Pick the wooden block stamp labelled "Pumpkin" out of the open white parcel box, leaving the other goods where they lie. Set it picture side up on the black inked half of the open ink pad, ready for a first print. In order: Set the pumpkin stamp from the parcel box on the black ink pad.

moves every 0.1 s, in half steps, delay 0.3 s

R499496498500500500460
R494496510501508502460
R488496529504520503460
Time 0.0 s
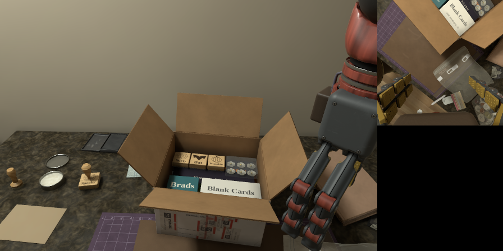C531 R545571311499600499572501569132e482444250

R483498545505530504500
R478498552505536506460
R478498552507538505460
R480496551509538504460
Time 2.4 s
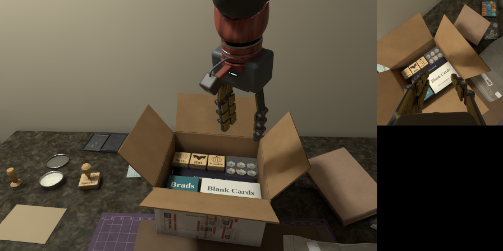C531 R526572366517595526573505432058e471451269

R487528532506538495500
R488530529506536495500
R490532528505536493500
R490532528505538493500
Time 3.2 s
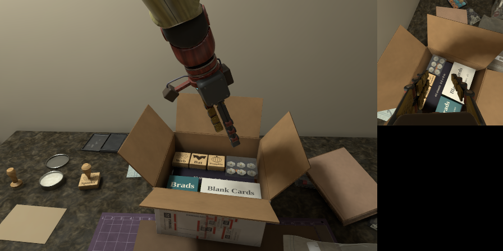C531 R521587382538591516523508403058e465467287

R489540526503536492500
R490536523503532492500
R492524515502520495500
R496508505501508497500
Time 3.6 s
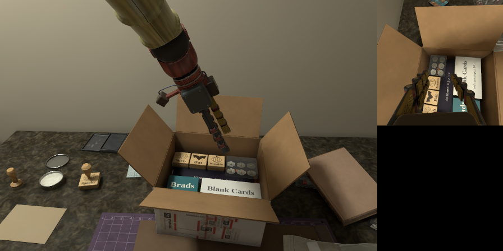C531 R519595389546589506499508400058e462478295

hold
hold
hold
hold
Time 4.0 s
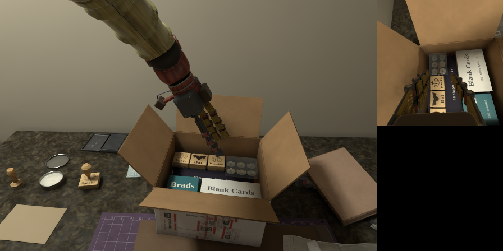C531 R517600392549587500486508401058e461488302

hold
hold
R500494496
hold
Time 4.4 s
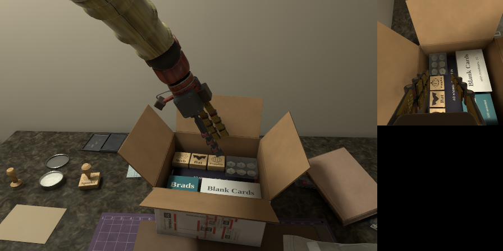C531 R517600392549587501486508401058e460488302

hold
hold
R498510505501500502500
R496524514502498504500
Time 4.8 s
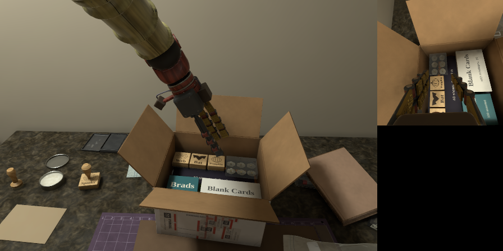C531 R517600392549587501487508401058e460488302

R496540518501498506500
R496544518503498505500
R498542510
R499536503
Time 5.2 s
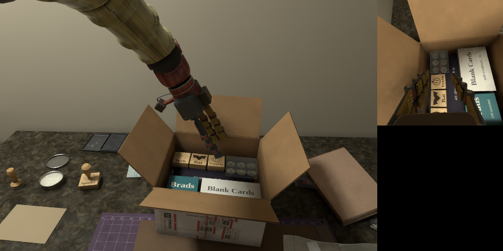C531 R517605395547588501487508401058e461493304

R499528498500498500500
R498522496
R498518496496500500500
R501514497492500502500
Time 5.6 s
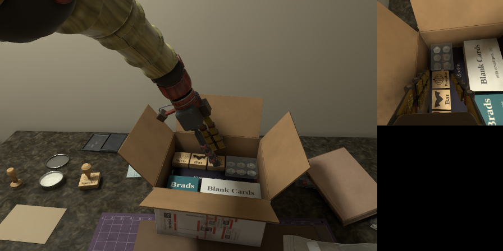C531 R517613397546589502487509401058e462499306

R501510497489500501500
R501504497489500501500
R498500496
hold
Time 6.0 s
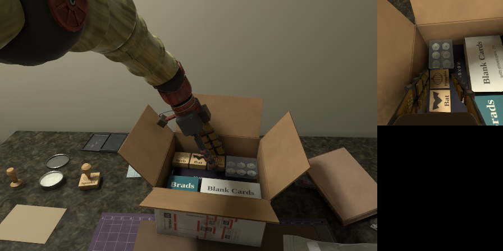C531 R517618396545589497488503401058e462506308

hold
R500494496500500500488
hold
R500496500
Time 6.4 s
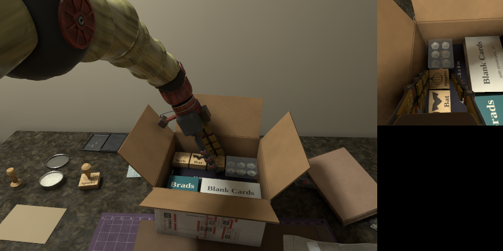C531 R517619397545589495488500401058e462508309

hold
hold
hold
hold
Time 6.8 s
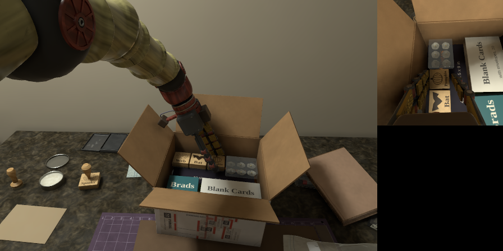C531 R517619397545589494488500401054e462509309

hold
R500496496500500500495
hold
hold
hold
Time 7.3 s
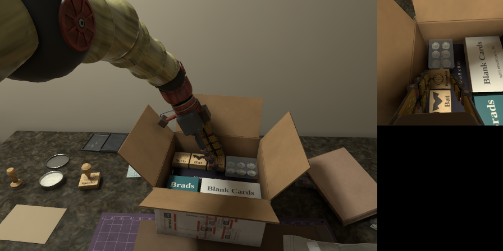C531 R517619397545589494488500401049e462509309

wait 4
R499494494
hold
hold
R500494496
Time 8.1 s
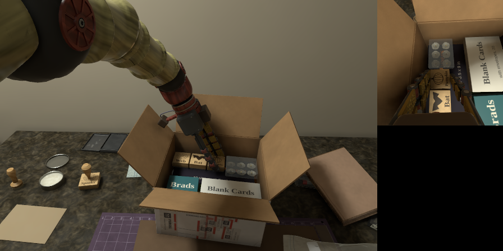C531 R517619397545589494488500401049e462509309

hold
R500492496
R500476496
R500456496
R499434494
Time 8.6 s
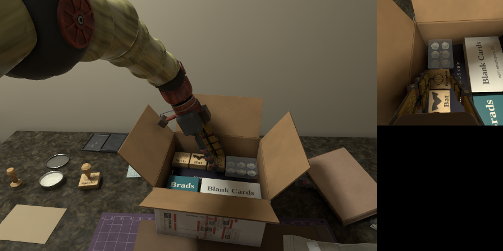C531 R517618396545589494488500401049e462508309

R498420492500498500500
R498402488500486500500
R498390483500474500500
R496384480500468500500
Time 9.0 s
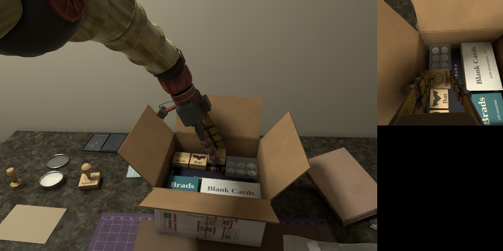C531 R516607396545589495489500401049e462499307

R494384480500466500500
R482388491497464499500
R464396505497462499500
R441414522498462501500
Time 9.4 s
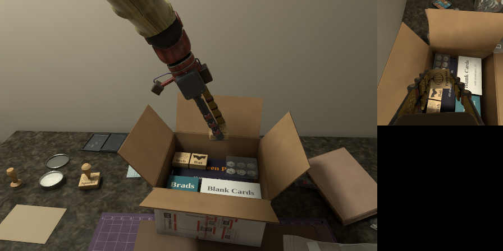C531 R515584392545589506511501401049e460476296

R426434535500462500500
R419456543500460500500
R415472549500460500500
R414484552500462500500
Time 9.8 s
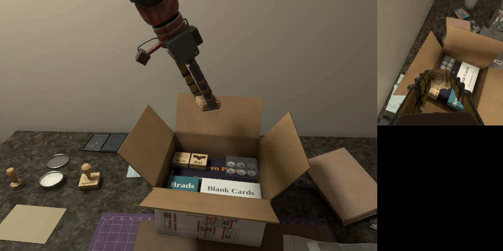C531 R506567396542589516535500406049e456466290

R413490553500462500500
R413496553501460502500
R413500553503460501500
R413502553503460501500
